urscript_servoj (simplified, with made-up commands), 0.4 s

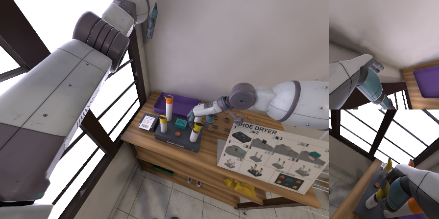R joints 100 74 -103 130 88 -43 -12, 476 -203 223, 0 0 -100, 41 91 0, 33, tips 21 29 153, 34 82 155, 9 83 155. L joints 106 -5 -36 29 22 -101 13, 924 47 549, -26 22 -94, -96 -4 26, 119, tips 21 14 152, 30 -130 154, 6 -130 154. Torso joints 550. Base. Camera 134 -4 711, 69 -3 -72, -5 -100 0
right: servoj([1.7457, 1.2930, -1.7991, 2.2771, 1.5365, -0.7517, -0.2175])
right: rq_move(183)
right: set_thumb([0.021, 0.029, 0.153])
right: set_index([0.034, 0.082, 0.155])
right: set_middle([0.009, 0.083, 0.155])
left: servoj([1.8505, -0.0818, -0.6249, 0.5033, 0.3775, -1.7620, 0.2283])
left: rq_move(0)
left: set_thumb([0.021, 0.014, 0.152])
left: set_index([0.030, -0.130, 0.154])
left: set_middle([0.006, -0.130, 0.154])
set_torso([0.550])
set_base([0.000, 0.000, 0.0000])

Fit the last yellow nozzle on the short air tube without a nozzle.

right: servoj([1.7423, 1.2863, -1.8028, 2.2818, 1.4998, -0.7562, -0.1783])
right: rq_move(215)
right: set_thumb([0.023, 0.049, 0.149])
right: set_index([0.033, 0.071, 0.152])
right: set_middle([0.008, 0.074, 0.152])
left: set_thumb([0.021, 0.013, 0.152])
set_base([0.000, 0.000, 0.0004])
